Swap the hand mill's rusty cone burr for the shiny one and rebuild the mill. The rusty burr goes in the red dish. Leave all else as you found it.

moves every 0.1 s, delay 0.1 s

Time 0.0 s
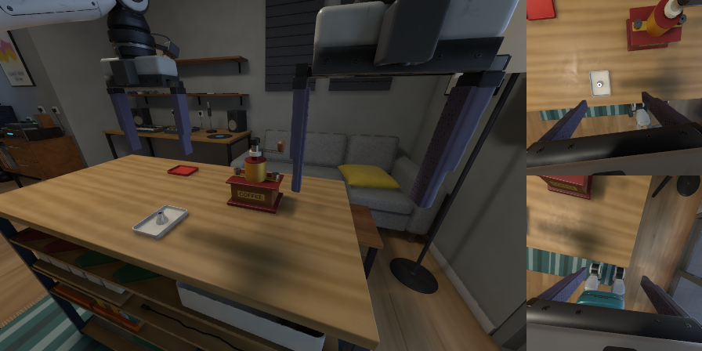C524 R529528297500600500597500476128e576476241 L442528346500600500597500476128e413490283 E514524

hold
R500498500 L500498500
R500494500e500494500 L500494500e500494500
R500489500e500488500 L500489500e499488500
R500484500e500483500 L500484500e499483500
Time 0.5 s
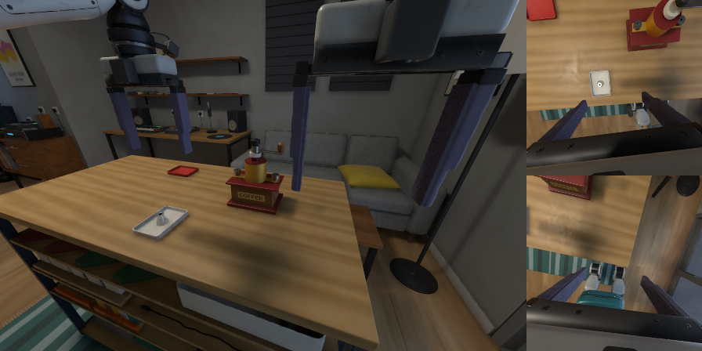C524 R529527297500600500597500476128e576476241 L442528346500600500597500476128e413490283 E514524

R500480500e500481500 L500480500e501480500
R500475500e499480500 L500475500e503478500
R500475500e499480500 L500475500e502479500
R500479500e500480500 L500479500e500480500
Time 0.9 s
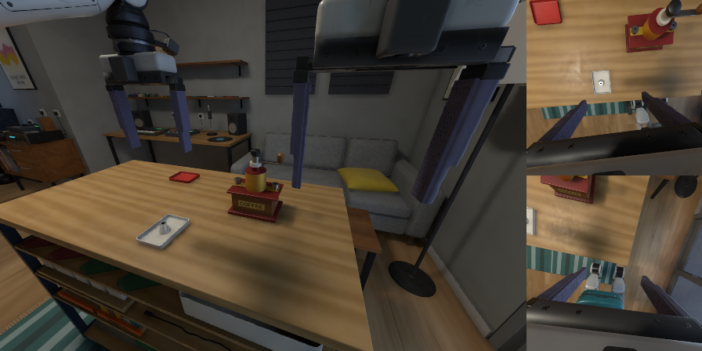C524 R529526297500600500597500476128e575476241 L442526346500600500597500476128e414489283 E514524

R500481500e500480500 L500481500e499480500
R500480500e500480500 L500480500e500480500
R500479500e500480500 L500479500e500480500
R500481500e500480500 L500481500e500480500
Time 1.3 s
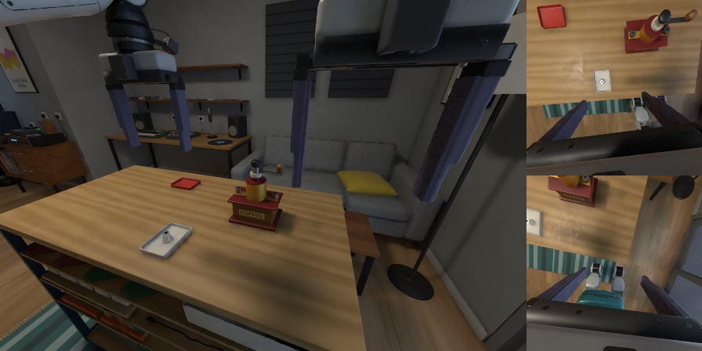C524 R529526297500600500597500476128e575476241 L442526346500600500597500476128e414489283 E514524

R500481500e500480500 L500481500e500480500
R500481500e500480500 L500481500e499480500
R500480500e500480500 L500480500e500480500
R500480500e500480500 L500480500e500480500
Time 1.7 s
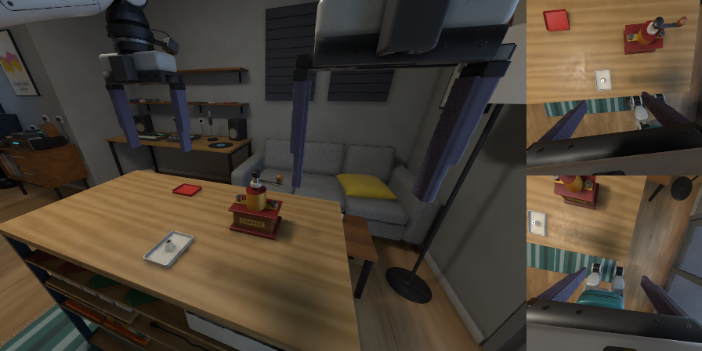C524 R529526297500600500597500476128e575476241 L442527346500600500597500476128e414489283 E514524

R500480500e500480500 L500480500e500480500
R500481500e500480500 L500481500e499480500
R500481500e500480500 L500480500e500480500
R500479500e500480500 L500479500e500480500
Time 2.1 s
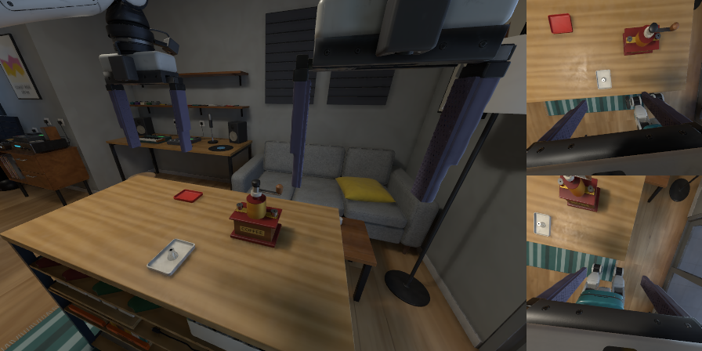C524 R529526297500600500597500476128e575476241 L442527346500600500597500476128e414489283 E514524

R500480500e500480500 L500480500e500480500
R500481500e500480500 L500481500e499480500
R500484500e501480500 L500484500e498481500
R500488500e502482500 L500488500e496483500
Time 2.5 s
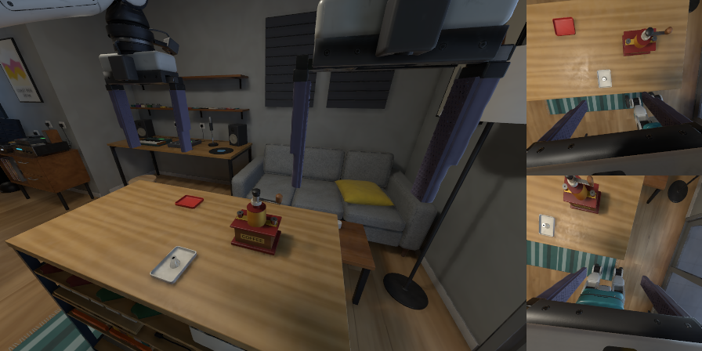C524 R529526297500600500597500476128e576476241 L442527346500600500597500476128e413489283 E514524

R500493500e502489500 L500493500e497490500
Re500497500 L500498500e500497500
R500500500
hold
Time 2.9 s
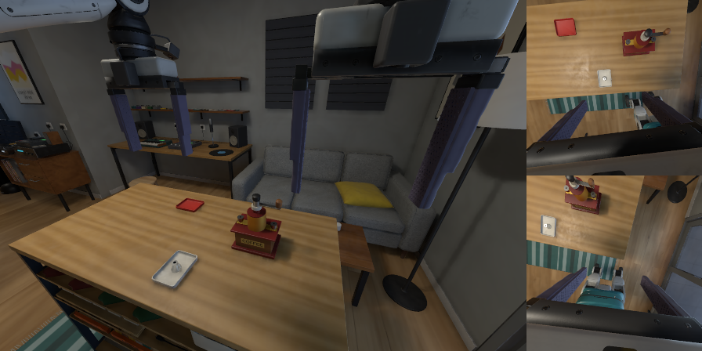C524 R529528297500600500597500476128e576476241 L442529346500600500597500476128e413490283 E514524

hold
hold
E509505
E533518
E565535
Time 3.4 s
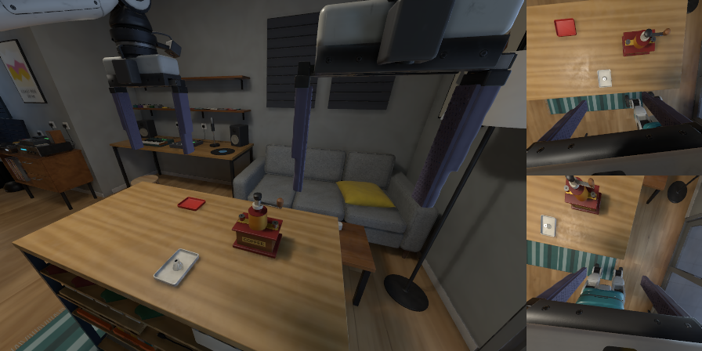C525 R532527296500600500596500472128e576476238 L447528348500600500596500472128e415489287 E517526

E592550
E603556
E594551
E566535
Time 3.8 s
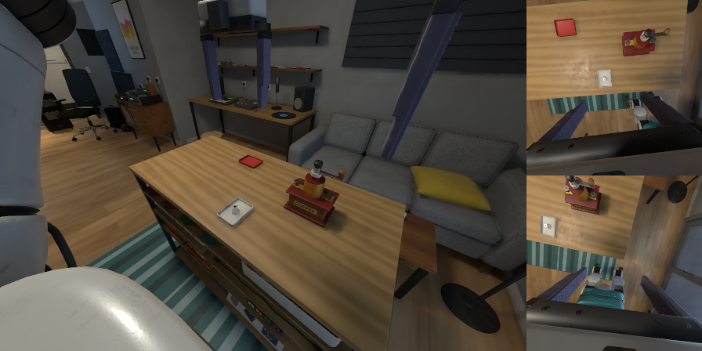C538 R557522280500600500577500437128e575471209 L499523362500600500577500437128e446484318 E540538

hold
hold
hold
hold
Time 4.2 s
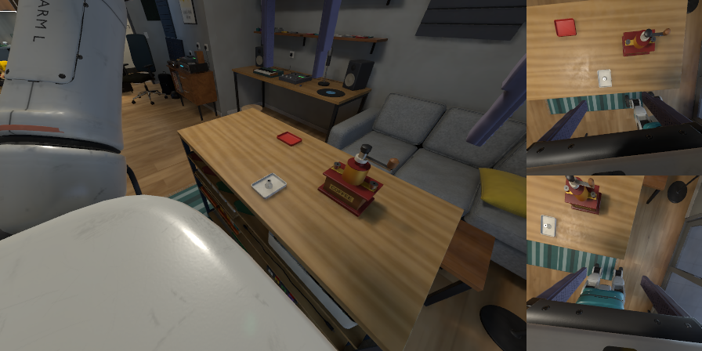C542 R563521274500600500569500428128e572469201 L516522361500600500569500428128e457483325 E547542

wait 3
B500500502
B500500508
B500500516
B500500523
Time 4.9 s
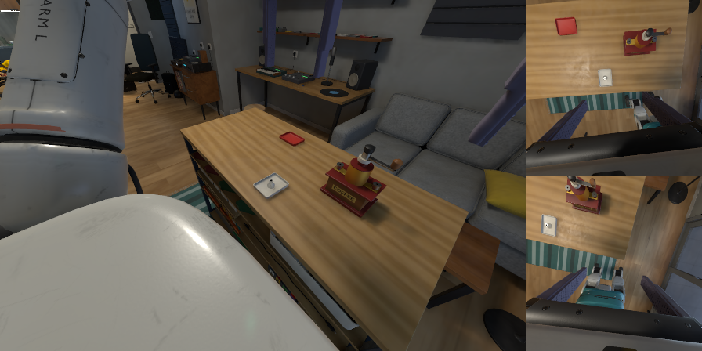C542 R563521274500600500569500427128e572469201 L516521361500600500569500428128e457483325 E547542

L499500501 B500500530
B500500536
B500500543
R499500501 L499500500 B500500549
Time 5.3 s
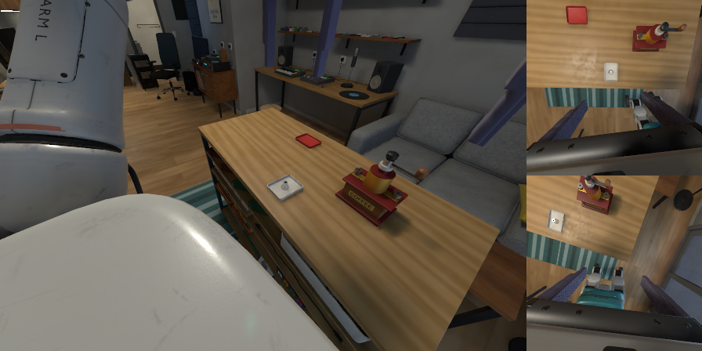C542 R563521274500600500569500427128e572469201 L516521362500600500569500428128e457483325 E547542

B500500555
B500500560
B500500565
L499500500 B500500570
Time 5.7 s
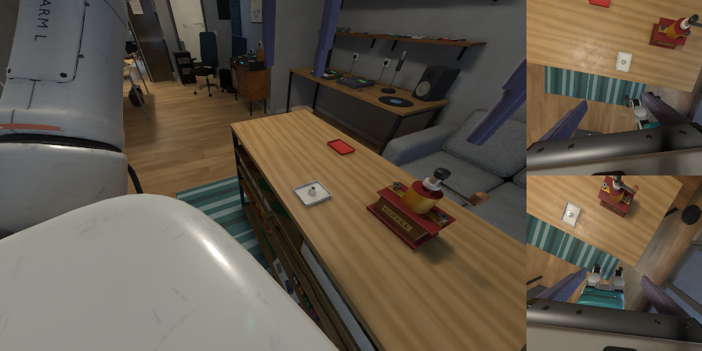C542 R562521274500600500569500427128e572470201 L516521362500600500569500428128e457483325 E547542

B500500574
B500500576
B500500578
B500500581
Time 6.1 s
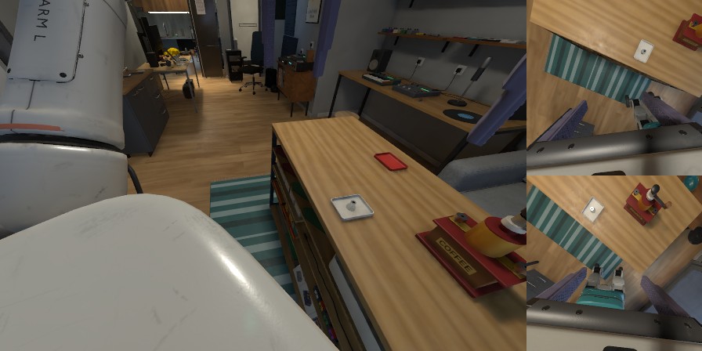C542 R562521274500600500569500427128e572470201 L515522362500600500569500428128e456483325 E547542

B500500583
B500500583
B500500582
B500500582
